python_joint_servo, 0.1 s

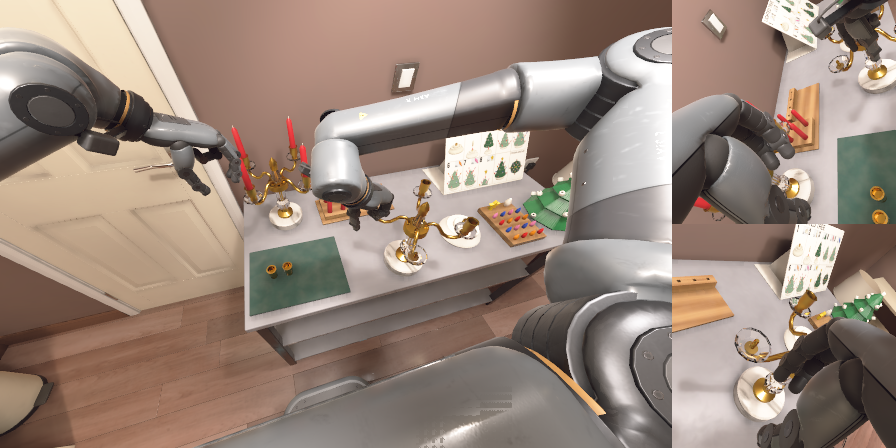R joints 99 68 -93 121 -103 101 -45, 443 -185 284, 0 -1 -100, 43 -90 1, 41, tips 16 18 124, 26 76 125, 6 75 125, -13 40 67. L joints 64 75 -40 125 100 -67 4, 509 102 410, 2 -1 -100, -48 88 -1, 39, tips 17 -19 124, 26 -75 125, 6 -75 125, -13 -40 67. Torso joints 713. Base. Head -16 50. Camera 125 -21 683, 62 -18 -77, -27 -96 0
right.servo_j([1.730, 1.195, -1.627, 2.116, -1.806, 1.770, -0.790])
right.gripper.move(0.041)
right.move_thumb(0.016, 0.018, 0.124)
right.move_index(0.026, 0.076, 0.125)
right.move_middle(0.006, 0.075, 0.125)
right.move_ring(-0.013, 0.040, 0.067)
left.servo_j([1.114, 1.316, -0.690, 2.179, 1.740, -1.174, 0.067])
left.gripper.move(0.039)
left.move_thumb(0.017, -0.019, 0.124)
left.move_index(0.026, -0.075, 0.125)
left.move_middle(0.006, -0.075, 0.125)
left.move_ring(-0.013, -0.040, 0.067)
torso.move(0.713)
base.move(0.000, 0.000, 0.000)
head.move(-0.276, 0.873)

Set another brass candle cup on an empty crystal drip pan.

right.servo_j([1.713, 1.035, -1.639, 2.050, -1.857, 1.715, -0.800])
right.gripper.move(0.042)
left.servo_j([1.112, 1.316, -0.692, 2.179, 1.738, -1.171, 0.067])
left.move_ring(-0.013, -0.041, 0.067)
torso.move(0.714)
head.move(-0.278, 0.873)
